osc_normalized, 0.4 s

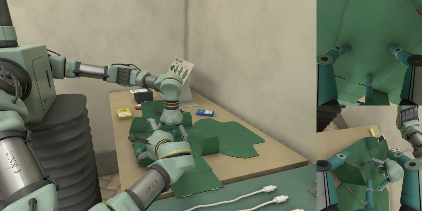R 431 -132 93, -1 96 -29, 83 16 53, 99, tips 0 -59 146, 49 28 146, -49 28 146. L 535 -46 17, 0 -1 -100, 53 85 -1, 107, tips 0 61 146, 53 -31 146, -53 -31 146. Base. Camera 287 -734 441, 26 90 -34, 96 -28 -3

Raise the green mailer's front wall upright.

[0.216, -0.015, 0.103, 0.089, -0.004, -0.050, -0.33, 0.000, 0.022, 0.001, 0.000, 0.000, 0.000, 0.000, 0.000, 0.000, 0.002, 0.000, -0.002, 0.000, 0.000, 0.000, -0.53, 0.000, 0.007, 0.006, 0.000, 0.000, 0.000, -0.011, 0.002, -0.003, 0.000, 0.000, 0.000]
